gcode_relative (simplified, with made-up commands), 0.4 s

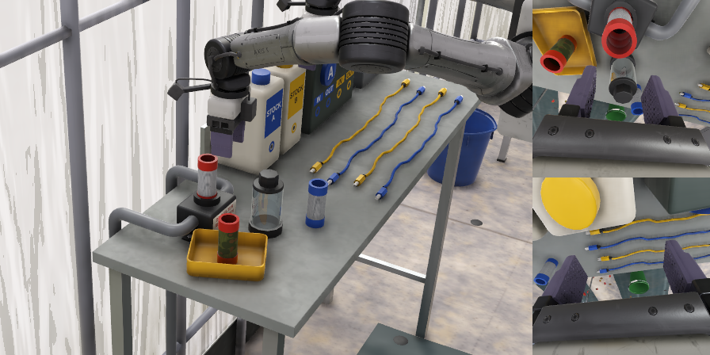R 515 59 229, 0 0 -100, 0 -100 0, 94. L 513 451 185, 0 0 -100, 18 -98 0, 56. Camera -204 1739 948, 38 -78 -49, -88 -47 5

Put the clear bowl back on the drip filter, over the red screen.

T2 G91 G1 X-60.8 Y-26.3 Z-21.7
